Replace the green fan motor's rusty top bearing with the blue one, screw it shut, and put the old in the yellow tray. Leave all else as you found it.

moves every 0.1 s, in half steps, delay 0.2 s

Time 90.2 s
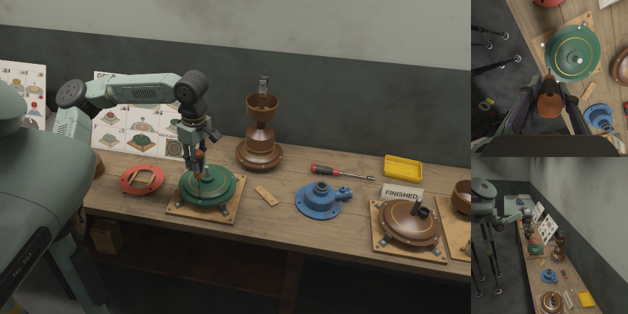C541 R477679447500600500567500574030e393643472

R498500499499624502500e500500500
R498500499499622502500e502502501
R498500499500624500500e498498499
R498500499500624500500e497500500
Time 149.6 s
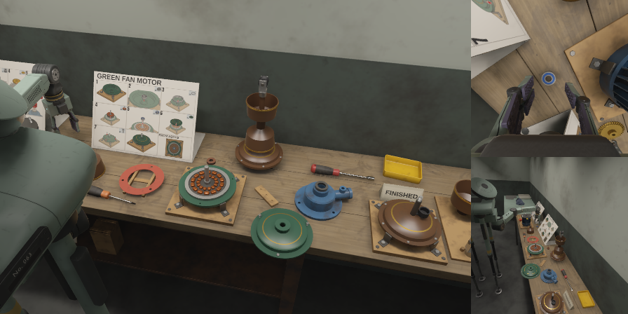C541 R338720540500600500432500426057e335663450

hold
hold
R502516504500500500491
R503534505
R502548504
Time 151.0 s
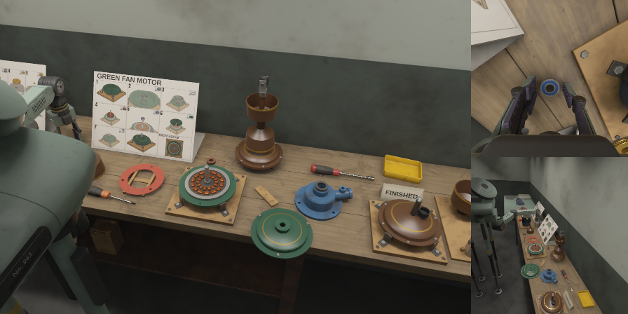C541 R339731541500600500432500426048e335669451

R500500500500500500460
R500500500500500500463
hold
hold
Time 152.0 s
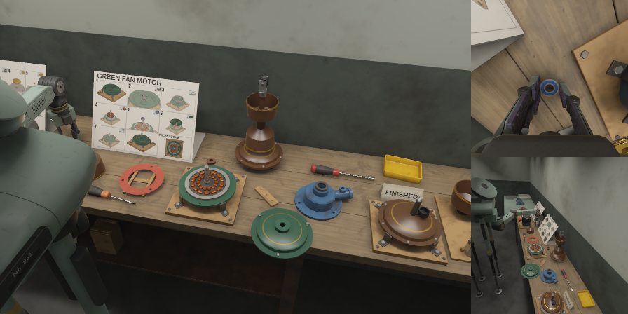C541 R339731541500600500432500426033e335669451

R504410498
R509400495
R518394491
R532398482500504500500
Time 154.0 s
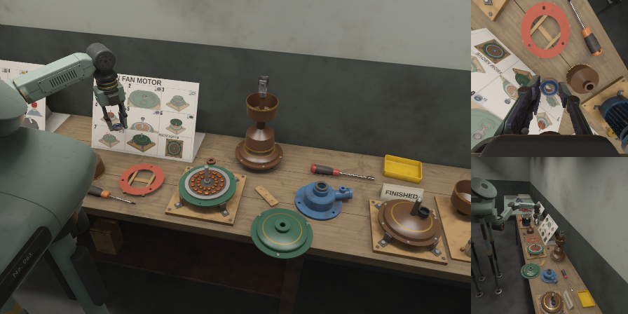C541 R405687506499600501417500444033e339642447

R601500448498510499500
R601500448498510499500
R601500448500510500500
R602500446501510498500
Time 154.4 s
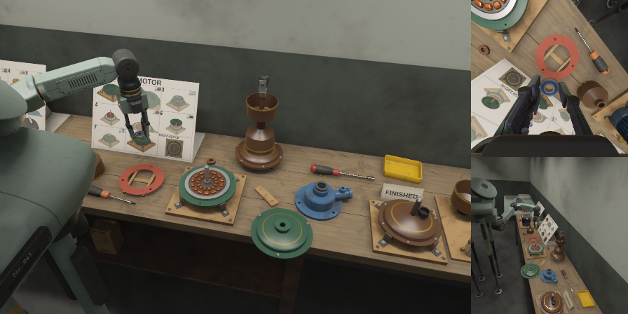C541 R426687495500600500413500451033e347639453

R599500446500510497500e566496535
R602500446498512499500e575520547
R602500446498512499500e583522546
R600500449500510500500e585504535
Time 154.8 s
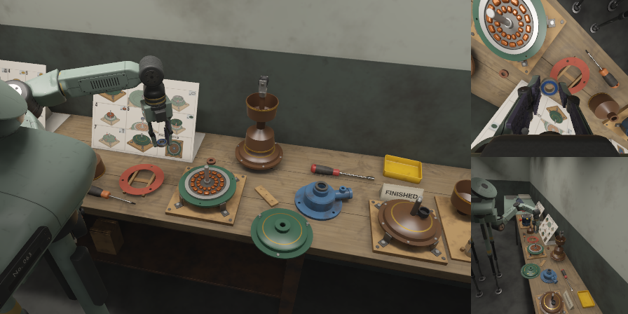C541 R446687484500600500410500457033e360636460

R598498448501510498500e588492525
R590500452501510498500
R581502457500508497500
R566502466498506499500
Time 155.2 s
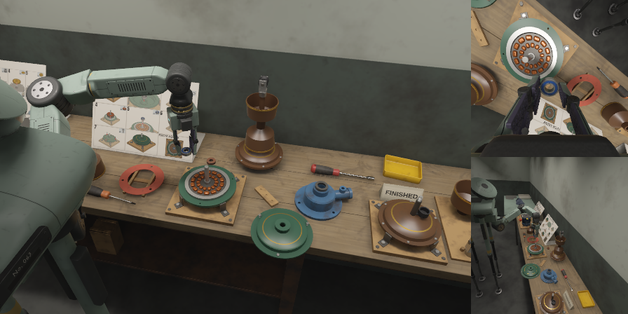C541 R467687473499600500407499464033e378638468

R547504476500506500500
R526508487
R509510495
hold
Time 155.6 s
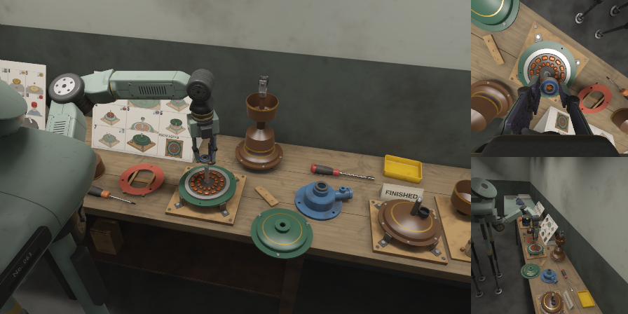C541 R481688465499600500405499469033e392637469

hold
R499500502
hold
hold
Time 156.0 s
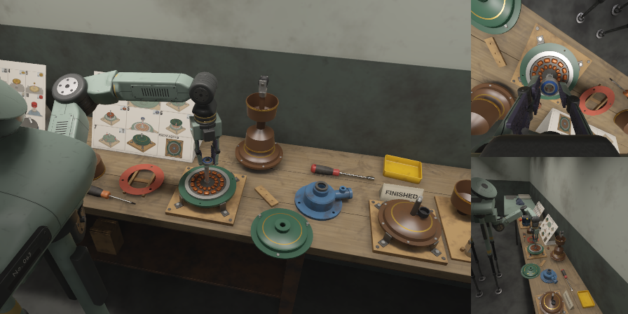C541 R483689465500600500405500470033e393637470

R497510507
R496520515
R494528521
R495530519
R496528512
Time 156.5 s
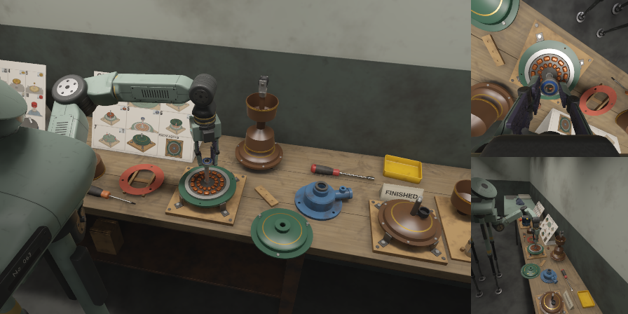C541 R482692467500600500405500470033e392638470

R498524506
R499520502
R500516500
R500510500
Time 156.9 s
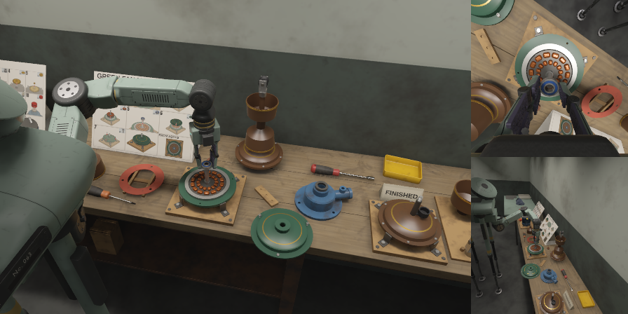C541 R481698469500600500405500470033e391641471

hold
R500502500
hold
hold
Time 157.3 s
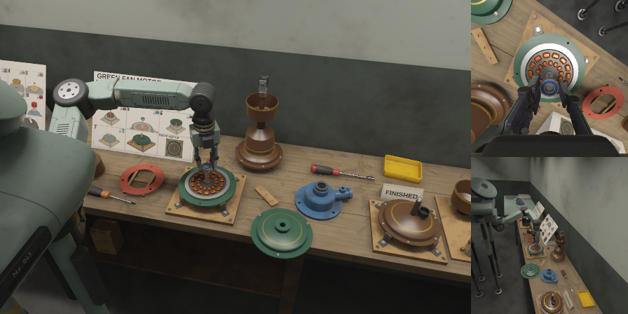C541 R481699469500600500405500470033e391642471

hold
R500514500
R500528500
R500542500
R500544500
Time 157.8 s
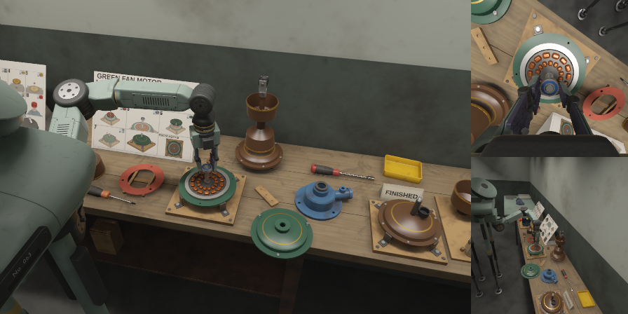C541 R481701469500600500405500470033e391642471

R500542500
R500536500
R500526500
R500516500
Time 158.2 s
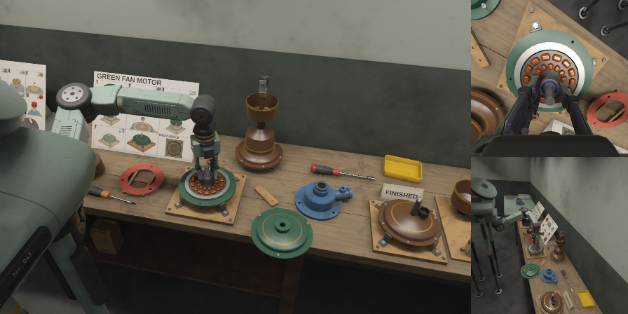C541 R481710469500600500405500470033e391646473

R500508500
hold
hold
R500504500500500500521
hold
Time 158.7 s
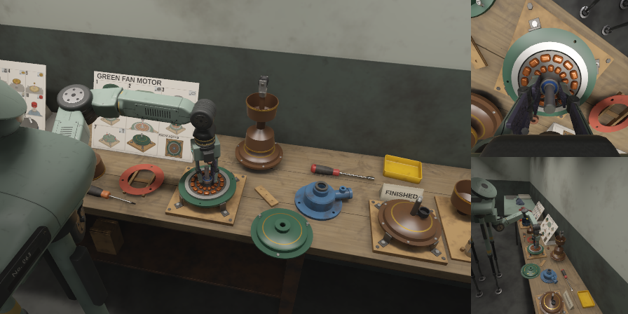C541 R481713469500600500405500470033e391647473

hold
hold
R500500500
hold
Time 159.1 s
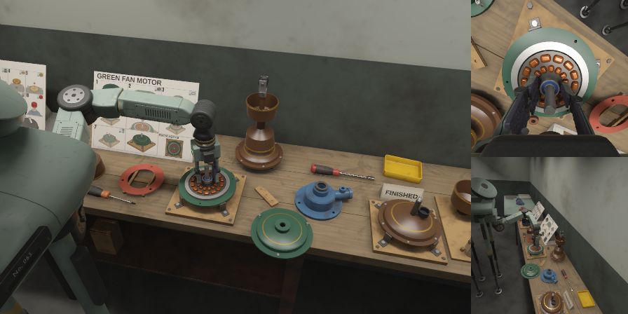C541 R481713469500600500405500470045e391648473

hold
hold
R500480500e498498499
R500458500
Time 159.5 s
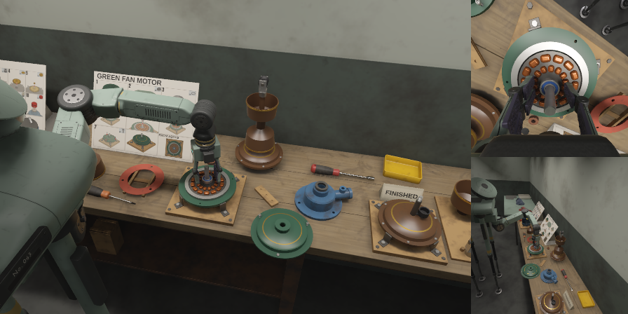C541 R481713469500600500405500470054e391648473

R500432500
R504416498500500500514
R520412488500504500500
R538426474500510500500
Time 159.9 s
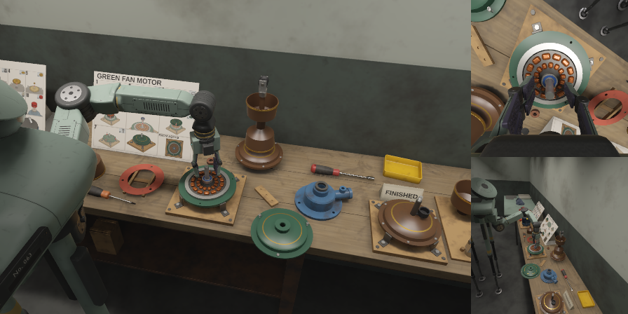C541 R481703469500600500405500470054e391645472

R562464458500516500500
R580504449499520502500
R589526443499522502500
R592530440500522500500
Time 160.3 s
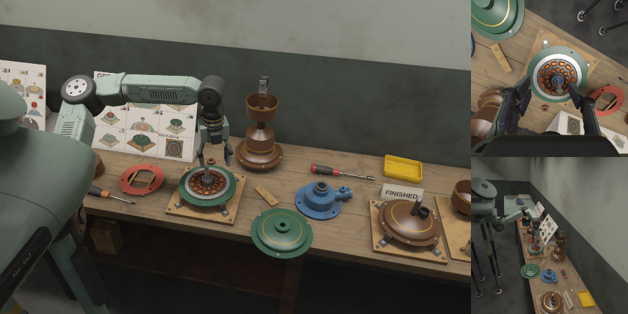C541 R490692463500600500403500478068e398638470

R588530442501522498500e592522491
R589530440501522498500e595526487
R586532444501522498500
R586530444500522497500
